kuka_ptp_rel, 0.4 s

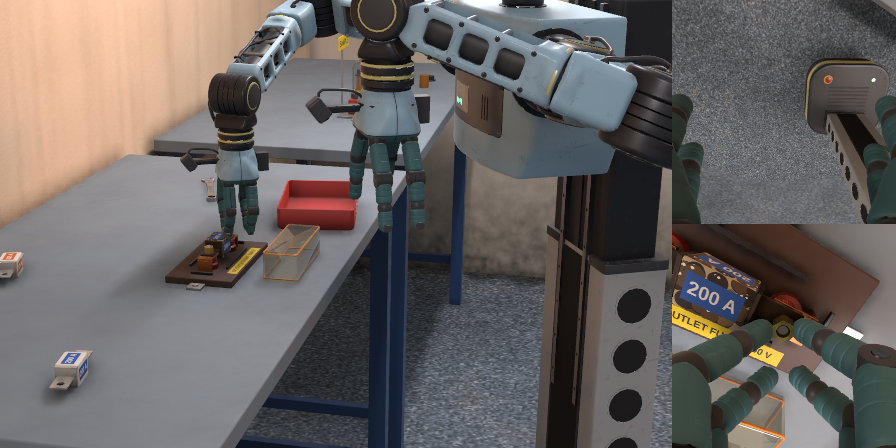R joints 104 53 -122 109 91 -68 142, 444 -231 905, 0 0 -100, 3 -100 0, 11, tips 18 -14 131, 19 13 132, -19 11 131, -19 -12 131. L joints 103 86 -80 121 -77 109 -53, 362 360 1106, 0 0 -100, 0 -100 0, 112, tips 19 66 131, 19 -66 131, -19 -66 131, -19 66 131. Torso joints 722. Base. Camera 710 1543 1466, -23 -93 -30, -97 24 0

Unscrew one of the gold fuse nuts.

R: PTP_REL {A1 -0.74, A2 1.11, A3 0.66, A4 -1.01, A5 -0.18, A6 -0.46, A7 -33.57}
R: GRIP(0.0)
R: SET_thumb({thumb_x 0.0, thumb_y 8.7, thumb_z -3.1})
R: SET_index({index_x 0.0, index_y -12.0, index_z -5.5})
R: SET_middle({middle_x 0.0, middle_y -12.7, middle_z -5.7})
R: SET_ring({ring_x 0.0, ring_y 12.8, ring_z -6.0})
L: PTP_REL {A1 -0.14, A2 0.15, A3 -0.12, A4 0.13, A5 -0.13, A6 -0.22, A7 -0.07}
SET_torso({t1 1.4})
